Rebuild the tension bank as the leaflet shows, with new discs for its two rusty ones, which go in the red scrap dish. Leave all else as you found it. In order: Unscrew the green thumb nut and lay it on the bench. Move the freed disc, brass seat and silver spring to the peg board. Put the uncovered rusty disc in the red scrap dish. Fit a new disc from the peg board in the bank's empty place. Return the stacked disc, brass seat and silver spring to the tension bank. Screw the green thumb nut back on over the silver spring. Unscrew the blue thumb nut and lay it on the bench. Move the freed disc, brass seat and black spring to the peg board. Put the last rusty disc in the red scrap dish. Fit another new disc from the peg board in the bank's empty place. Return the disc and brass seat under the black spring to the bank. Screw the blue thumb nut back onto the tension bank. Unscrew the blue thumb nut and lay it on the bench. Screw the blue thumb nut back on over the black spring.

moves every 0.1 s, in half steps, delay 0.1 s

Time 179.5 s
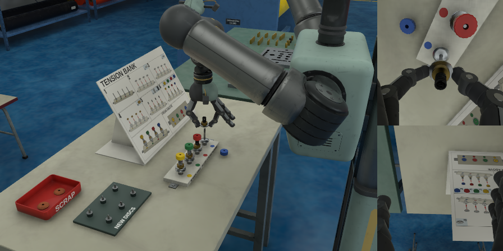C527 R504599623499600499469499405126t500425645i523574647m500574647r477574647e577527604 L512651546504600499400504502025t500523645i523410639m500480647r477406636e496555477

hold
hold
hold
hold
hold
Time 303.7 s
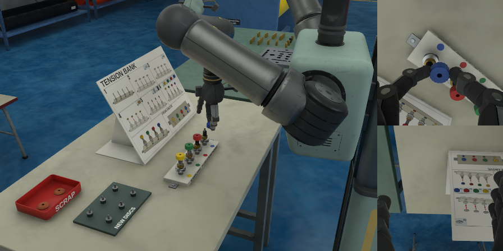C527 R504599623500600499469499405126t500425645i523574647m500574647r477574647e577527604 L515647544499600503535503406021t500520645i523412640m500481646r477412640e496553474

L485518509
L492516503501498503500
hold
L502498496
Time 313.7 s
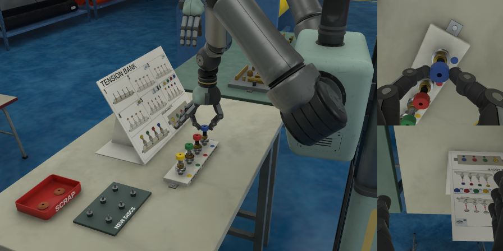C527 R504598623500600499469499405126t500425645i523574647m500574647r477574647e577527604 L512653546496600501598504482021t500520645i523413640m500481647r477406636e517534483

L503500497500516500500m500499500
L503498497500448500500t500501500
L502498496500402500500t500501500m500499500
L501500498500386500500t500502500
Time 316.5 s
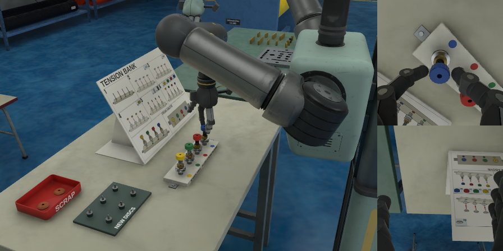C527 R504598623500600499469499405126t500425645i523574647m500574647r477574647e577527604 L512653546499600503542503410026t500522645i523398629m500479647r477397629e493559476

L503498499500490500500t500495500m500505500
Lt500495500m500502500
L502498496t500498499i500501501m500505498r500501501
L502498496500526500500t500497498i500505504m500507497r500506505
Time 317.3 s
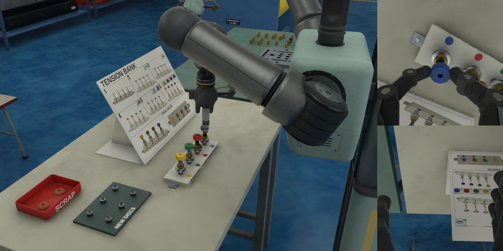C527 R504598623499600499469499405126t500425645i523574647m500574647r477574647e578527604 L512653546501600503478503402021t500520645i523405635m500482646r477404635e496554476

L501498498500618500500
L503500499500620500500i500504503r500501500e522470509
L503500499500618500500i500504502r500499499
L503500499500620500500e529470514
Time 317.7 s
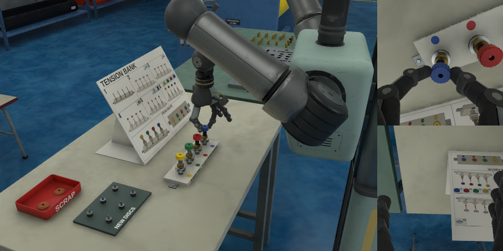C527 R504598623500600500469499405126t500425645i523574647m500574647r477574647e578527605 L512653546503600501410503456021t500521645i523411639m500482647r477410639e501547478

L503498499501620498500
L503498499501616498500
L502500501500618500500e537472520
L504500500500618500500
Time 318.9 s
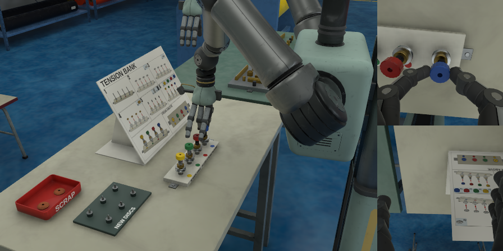C527 R504599623500600499469499405126t500425645i523574647m500574647r477574647e577527604 L512653546498600497558503581021t500520645i523413640m500481647r477410639e516535484

L506500496500612500500e504498502
L504500495500612500500e501498498
L504500495500612500500e503498499
L504498495500606500500t500497499m500506499r500497498e497500497
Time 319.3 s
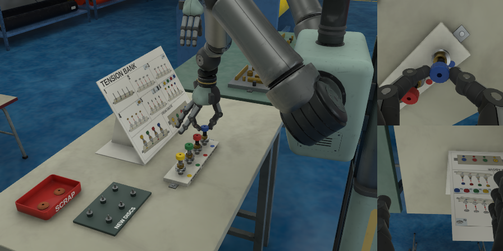C527 R504599623499600499469499405126t500425645i523574647m500574647r477574647e577527604 L512653546497600500599503510021t500519645i523413640m500481647r477410639e517534483

L502498494500586500500t500499500m500502500r500499499
L502500496500548500500t500501500m500500499r500499500
L502500496500480500500m500500499e480516500
L502500496500418500500t500501500m500499500r500501501e455536494
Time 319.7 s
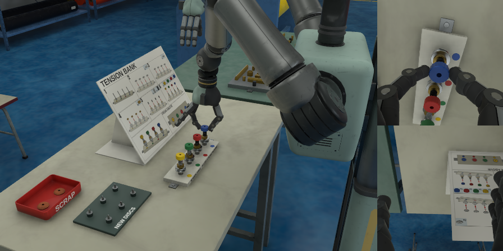C527 R504598623499600499469499405126t500425645i523574647m500574647r477574647e577527604 L512653546497600501598504479023t500520645i523413640m500479647r477409638e516534482

L501500498500392500500t500502500
L501498498500388500500t500504500m500498500
L503496499502386501500t500506500i500495497m500496500r500496497
L503498499502388501500i500490494m500497500r500493494
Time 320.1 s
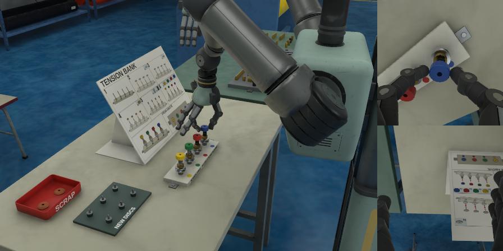C527 R503599623500600499469499405126t500425645i523574647m500574647r477574647e577527604 L512653546497600498587503549027t500523645i523413640m500478647r477410639e509540482

L501498498500386500500i500488492r500490492
L501500498500388500500i500491493m500500499r500491493
L501500498500386500500i500495495r500494495
L501498498500388500500i500497497r500497497
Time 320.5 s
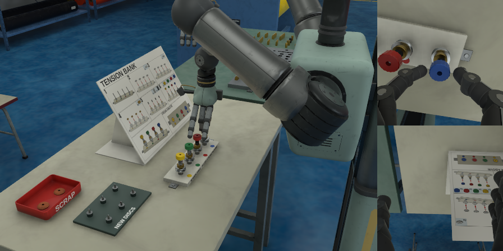C527 R504599623499600499469499405126t500425645i523574647m500574647r477574647e577527604 L512653546499600497519503598033t500527645i523401632m500476647r477399631e503547481

L501498498500390500500i500497498e481528499
L502498496500388500500r500496497e488518497
L502498496500388500500r500496496
L502498496500388500500
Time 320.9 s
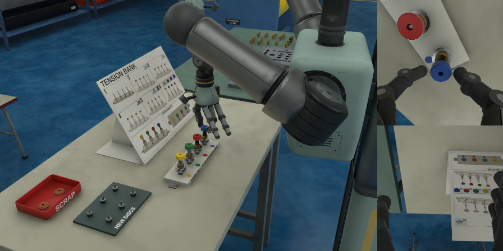C527 R504599623499600499469499405126t500425645i523574647m500574647r477574647e578527604 L512653546502600497438503579033t500527645i523397629m500476646r477399631e498553479

L502500496500388500500r500499499e484524496
L501500498500390500500e493510497
L503498499500390500500e497500497
L503498497500388500500
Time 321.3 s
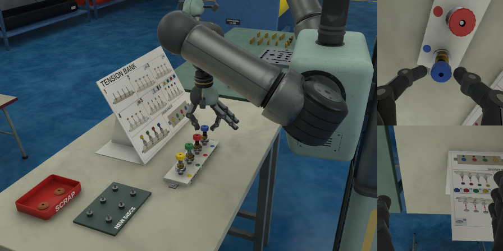C527 R504599623500600499469499405126t500425645i523574647m500574647r477574647e578527604 L512653546504600500400504495033t500527645i523397629m500476646r477397629e495557477

L502498496500386500500e496504494
L502500496500386500500
L502498496500388500500e499500497
L502498496500388500500e499498497
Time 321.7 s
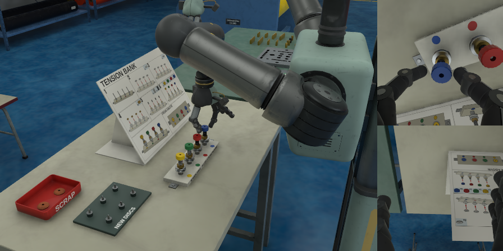C527 R504599623500600499469499405126t500425645i523574647m500574647r477574647e577527604 L512653546503600502439503421033t500527645i523397629m500476646r477398629e493559476

L501496498502390501500e502494501
L503500497502388501500t500497499m500501500e501500503
L502498496500388500500t500494499m500504500e502502505
L502500496500394500500e506498507
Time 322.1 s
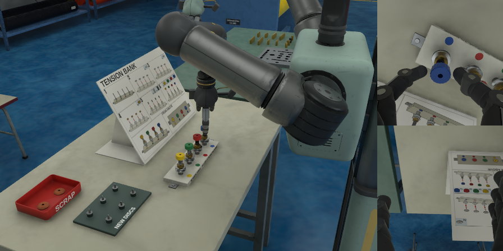C527 R504599623499600499469499405126t500425645i523574647m500574647r477574647e578527604 L512653546500600503509503400032t500526645i523397629m500476646r477398629e494558476

L501498498500436500500t500495500m500504500
L503498499500476500500t500496500m500504500
Lt500496500m500504500
Lt500499500m500501500
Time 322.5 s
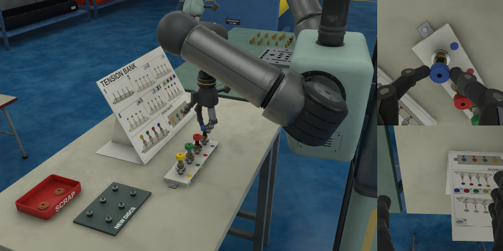C527 R504599623500600499469499405126t500425645i523574647m500574647r477574647e577527604 L512653546499600503547503412023t500520645i523397629m500480647r477398629e494558477

L502498496500510500500t500497499i500502502m500505498r500502502
L502500496500552500500t500496499i500505504m500506498r500506505
L501500498500594500500t500495499i500506505m500508498e508478497
L501498498500614500500i500506505m500507498r500506505
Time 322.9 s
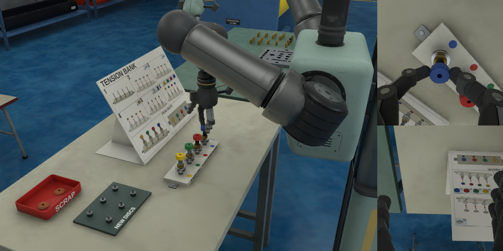C527 R504598623500600499469499405126t500425645i523574647m500574647r477574647e577527604 L512653546500600503511503401021t500520645i523402633m500481646r477402633e495555476

L501498498500618500500i500506505r500506505e515472500
L501498498500618500500i500506504r500506504
L501500498500620500500t500495498i500502502r500503502e521472507
L501500498501616498500
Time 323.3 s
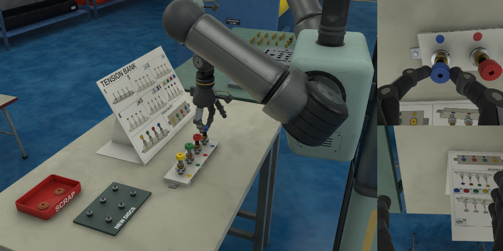C527 R504599623500600499469499405126t500425645i523574647m500574647r477574647e577527604 L512653546502600502438503421021t500520645i523408638m500481646r477408638e498551476

L503498499501618498500i500502501r500503502e527472513
L502498501500616500500i500501501r500503502
L502500501500618500500i500502501m500505499
L503500499500618500500e536472517
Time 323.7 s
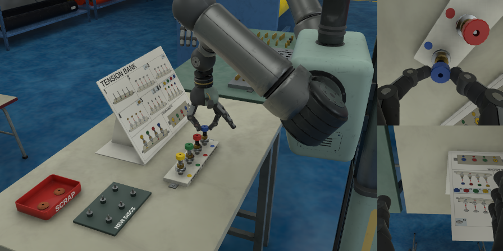C527 R504599623500600500469499405126t500425645i523574647m500574647r477574647e577527604 L512653546503600499400503500021t500521645i523408638m500482646r477410639e504544479

L504498500500618500500
L504498500500618500500i500502501r500501500
L504500500501618498500e542476519
L505500498501618498500i500503502r500502501e531484515
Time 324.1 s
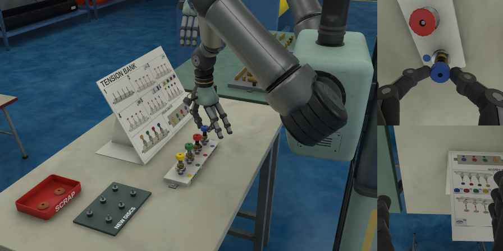C527 R504599623500600499469499405126t500425645i523574647m500574647r477574647e577527604 L512653546502600497437504577021t500520645i523411639m500481647r477412640e512538482

L505498498500616500500e508500508
L505500498500614500500e495506502
L505500498500614500500e501502503
L506498496500614500500e501500503
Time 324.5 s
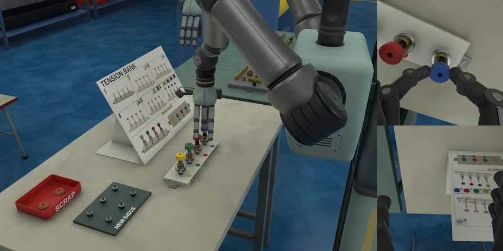C527 R504599623500600499469499405126t500425645i523574647m500574647r477574647e577527604 L512653546499600497529504596021t500520645i523413641m500481647r477413641e516536484

L506498496500612500500e500500500
L506500496500614500500e502498501
L504500495500614500500e499500497
L504498495500612500500e501498498
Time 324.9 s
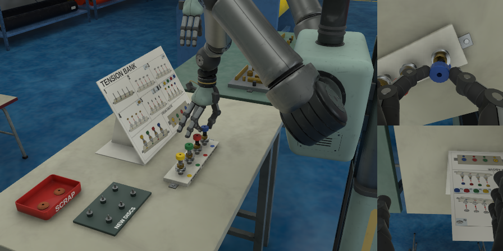C527 R504599623499600499469499405126t500425645i523574647m500574647r477574647e578527604 L512653546496600499592504540021t500519645i523413641m500481647r477413641e517535484

L503498497500612500500e499498497
L502500496500598500500t500498500m500504499e494502498
L502500496500570500500t500501500m500501500e489506495
L502498496500516500500m500499500
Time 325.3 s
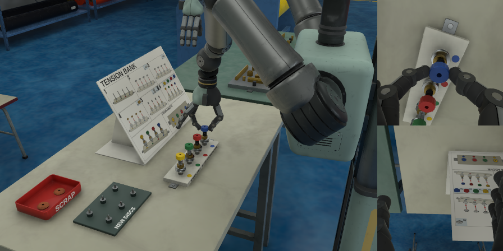C527 R504598623499600499469499405126t500425645i523574647m500574647r477574647e577527604 L512653546496600501596504471022t500520645i523413641m500480647r477413641e516534482

L502500496500446500500t500501500
L501500498500402500500t500501500m500499500
L501498498500390500500t500502500m500499500
L501498498500388500500t500505500m500496500
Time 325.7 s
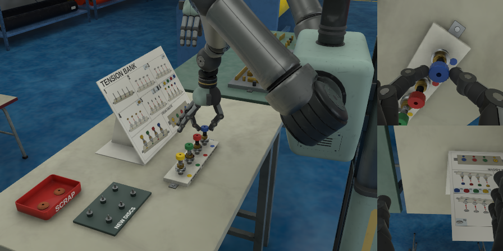C527 R504599623500600499469499405126t500425645i523574647m500574647r477574647e577527604 L512653546497600499595504530025t500521645i523413641m500478647r477413641e511539482

L503498499500388500500
L503498499502388501500i500494496r500494496
L501498498502388501500i500489493r500489493
L502500496500388500500t500501500i500488491m500500499r500488492
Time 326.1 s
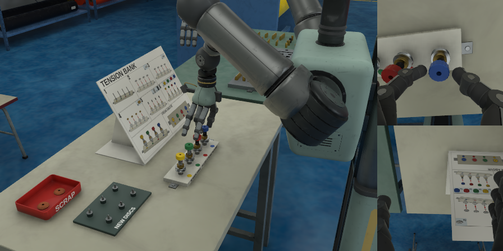C527 R504599623499600499469499405126t500425645i523574647m500574647r477574647e577527604 L512653546499600497540503592033t500525645i523408638m500475647r477408637e504546481

L502500496500388500500i500491493r500491493
L501498498500390500500i500494495r500495496e479528498
L501498498500388500500r500497497
L501498498500390500500i500498498e484522496
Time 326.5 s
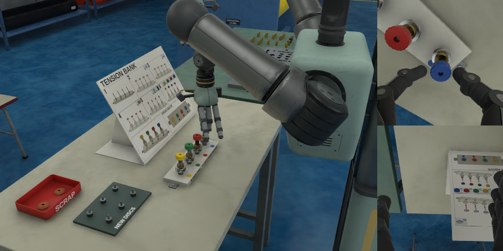C527 R504598623499600499469499405126t500425645i523574647m500574647r477574647e578527605 L512653546502600497457503590033t500526645i523399630m500475646r477399631e499553480

L502500496500388500500
L502498496500388500500
L502498496500388500500e485524494
L501498498499388502500e493510495
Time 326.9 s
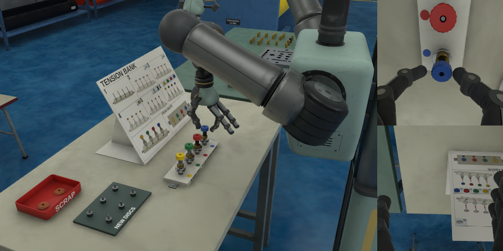C527 R504599623499600499469499405126t500425645i523574647m500574647r477574647e578527604 L512653546504600499407504537033t500526645i523398629m500475646r477398629e495557478

L503498497500386500500e498500495
L503498497500386500500
L502498496500386500500e495502496
L501500498502388501500e495502496
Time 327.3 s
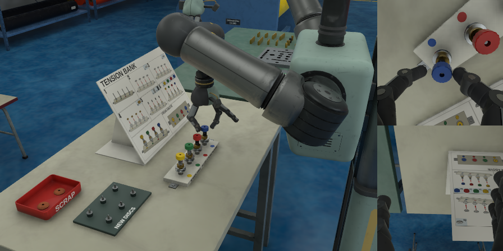C527 R504598623499600499469499405126t500425645i523574647m500574647r477574647e578527604 L512653546503600501411503454033t500526645i523398629m500475646r477398629e494559477

L501498498502388501500e499500497
L502500496500388500500e498504499
L502498496500388500500e504496502
L503498497500388500500t500497500m500503500e503498503
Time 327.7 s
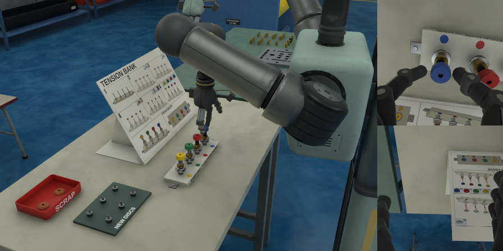C527 R504599623499600499469499405126t500425645i523574647m500574647r477574647e577527604 L512653546501600503487503401033t500526645i523398629m500475646r477398629e494558476

L503498497500386500500t500495500m500504500
L501500498502414501500m500504500
L501500498502460501500t500495500m500504500
L502498496500490500500t500495500m500504500
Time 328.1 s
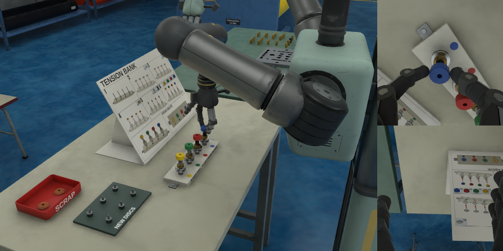C527 R504599623499600499469499405126t500425645i523574647m500574647r477574647e577527604 L512654546498600503546503411025t500522645i523398629m500479646r477398629e493561476

Lt500495500m500504500
Lt500498499i500501501m500504499
Lt500497498i500505504m500507497r500505504
L501498498500508500500i500506505r500506505e504492502
L501498498500550500500t500495499i500506505m500508498r500506505e505484498
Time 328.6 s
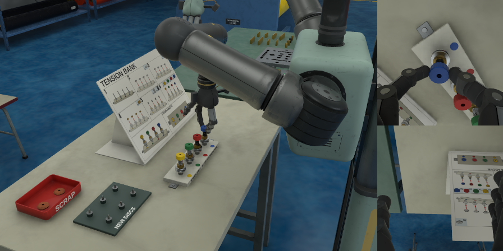C527 R504599623500600499469499405126t500425645i523574647m500574647r477574647e577527604 L512653546499600503546503411021t500519645i523400631m500480646r477400631e493561476

L502498496500594500500i500506505r500506505
L502498496500614500500i500507505r500507505e512476498
L501498498500618500500i500506504r500507504
L503498499500616500500r500505503
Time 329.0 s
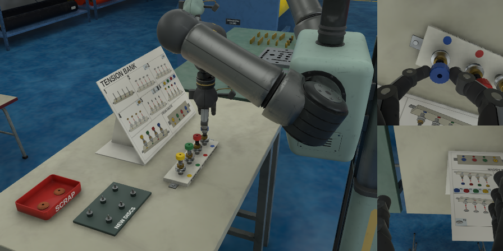C527 R504599623500600499469499405126t500425645i523574647m500574647r477574647e577527604 L512653546501600503468503405021t500520645i523409638m500481647r477409638e495555476

L503498499500616500500i500504502r500504502e519470506
L501498498500616500500
L503498499500616500500
L502498501501618498500e529470514
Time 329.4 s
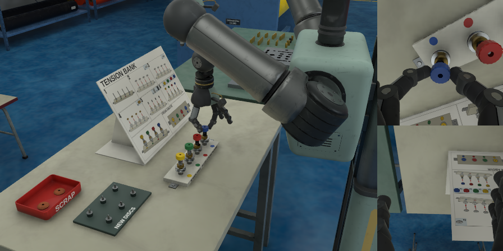C527 R504599623500600499469499405126t500425645i523574647m500574647r477574647e577527604 L512653545503600501411503454021t500520646i523413640m500482646r477413640e499550477

L502500501501620498500
L504498500500618500500
L504498500500618500500
L504500500500618500500e539472521
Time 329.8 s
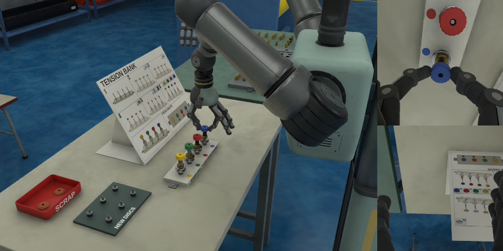C527 R504599623500600499469499405126t500425645i523574647m500574647r477574647e577527604 L512653546503600498414504551021t500521646i523413640m500482646r477413640e507542481

L504500500500616500500
L504498500500614500500
L505500498501608498500
L505500498501568498500
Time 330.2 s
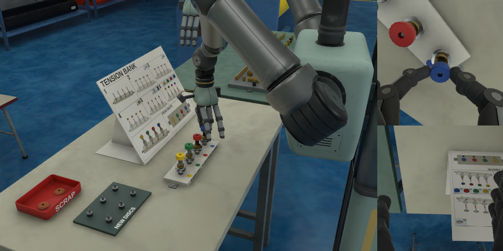C527 R504599623500600499469499405126t500425645i523574647m500574647r477574647e578527604 L512653546500600496472504596021t500520645i523413640m500481647r477413640e514537483

L505498498500526500500
hold
L505500498500500500500
hold
L505500498500502500500
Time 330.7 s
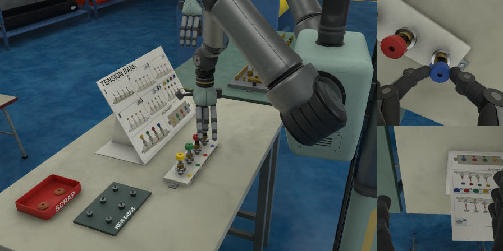C527 R504599623500600499469499405126t500425645i523574647m500574647r477574647e577527604 L512653546500600496493504600021t500520645i523413640m500481647r477413640e516536484

L506500496500514500500e486512498
L506500496500528500500e474518494
L505500498501536498500e477518497
L506498496500538500500
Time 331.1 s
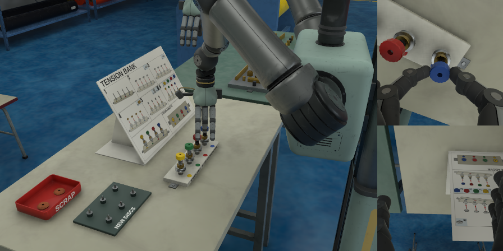C527 R504599623500600499469499405126t500425645i523574647m500574647r477574647e578527604 L512653546499600497508503600021t500520645i523413640m500481647r477413640e513538483

L506498496500540500500e493508501
L506500496500538500500
L506500496500538500500e499504502
L506498496500540500500
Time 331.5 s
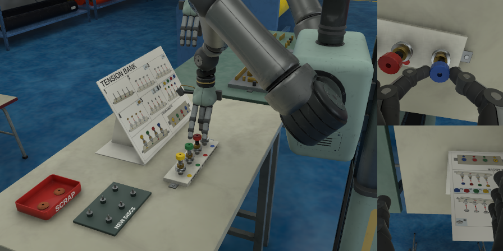C527 R504599623499600499469499405126t500425645i523574647m500574647r477574647e578527604 L512653546499600497533503594021t500520645i523413640m500481647r477413640e513538483

L504498495500538500500e495506502
L504500495500538500500
L503500497500538500500
L504498495500538500500
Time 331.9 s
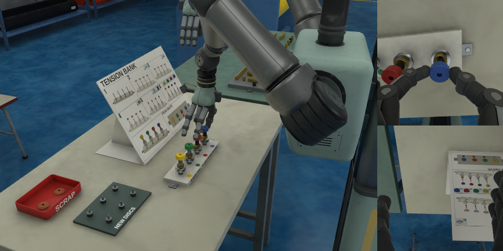C527 R504599623500600499469499405126t500425645i523574647m500574647r477574647e578527604 L512653546498600498563503578021t500520645i523413640m500481647r477413640e513537483

L504498495500538500500e499504502
L504500495498538499500e487512499
L503500497500538500500
L503498497500538500500
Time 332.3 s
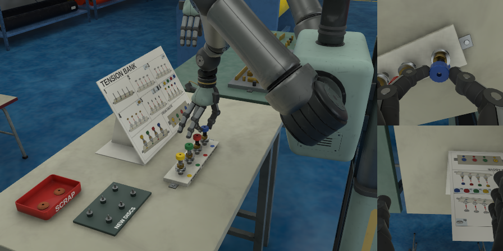C527 R504599623499600499469499405126t500425645i523574647m500574647r477574647e578527604 L512653546497600498580504560021t500519645i523413640m500480647r477413640e513538483

L502498496500490500500
hold
hold
hold
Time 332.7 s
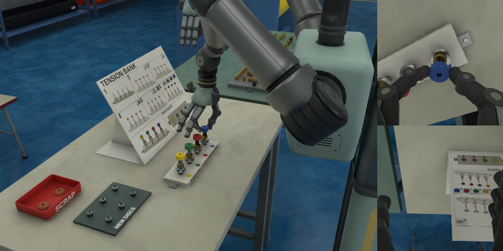C527 R504599623499600499469499405126t500425645i523574647m500574647r477574647e578527604 L512653546497600498582503557021t500519645i523413640m500480647r477413640e512538483

hold
L502498496500494500500t500497499m500505499
L502498496500492500500t500499500m500501500
Lt500501500m500499500
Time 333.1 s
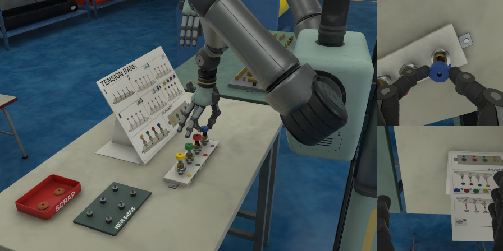C527 R504599623499600499469499405126t500425645i523574647m500574647r477574647e577527604 L512653546497600498580503559022t500520645i523413640m500480647r477413640e512538483

L501498498500500500500
L501498498500502500500t500501500m500499500
Lt500501500m500499500
Lt500504500m500496500
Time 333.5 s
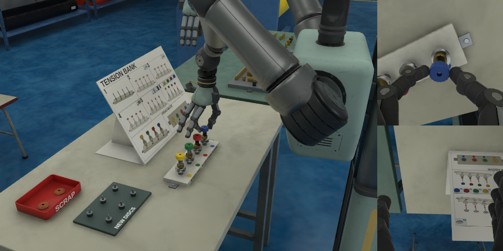C527 R504599623499600499469499405126t500425645i523574647m500574647r477574647e577527604 L512653546497600498581503559024t500521646i523413640m500479647r477413640e512538483

Lt500506500i500494496m500496500r500493496
Lt500505499i500490494r500489493
Li500490493r500488492
L502492496i500491493r500491493
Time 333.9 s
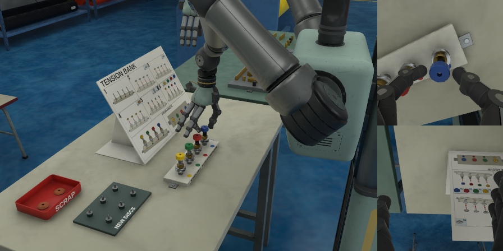C527 R504599623500600499469499405126t500425645i523574647m500574647r477574647e577527604 L512653546497600498581503559033t500526645i523404635m500475647r477403634e512538483

L502472496i500494495
L499454497500494500500t500502500m500498499
L494448493500476500500t500505500i500498498m500495499r500498498
L489456491500452500500t500509500i500499499m500492500
